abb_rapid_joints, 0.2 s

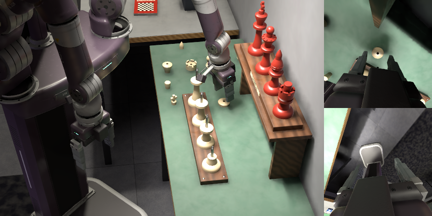R joints -8 18 18 133 0 11 8, 315 -152 202, 0 0 -100, 0 -100 0, 94. L joints 35 23 73 66 -30 11 62, 349 418 56, 7 16 -98, 93 -37 0, 60. Torso joints 803. Base. Camera 1049 -726 1163, -49 57 -66, 77 64 -2
T_ROB_R: MoveAbsJ [-8.2,18.2,17.9,132.9,0.1,11.0,8.1], vmax, fine, tool0;
T_ROB_R: g_MoveTo 94.0;
T_ROB_L: MoveAbsJ [35.1,22.7,72.6,66.5,-30.2,10.8,62.4], vmax, fine, tool0;
T_ROB_L: g_MoveTo 60.4;
Set_torso [802.9];
Set_base [0.0,0.0,0.0];

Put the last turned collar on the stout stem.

T_ROB_R: MoveAbsJ [-8.2,18.3,17.8,132.8,0.0,11.1,8.2], vmax, fine, tool0;
T_ROB_L: MoveAbsJ [35.2,25.0,73.3,63.8,-31.0,10.6,63.1], vmax, fine, tool0;
Set_base [0.1,0.0,0.0];
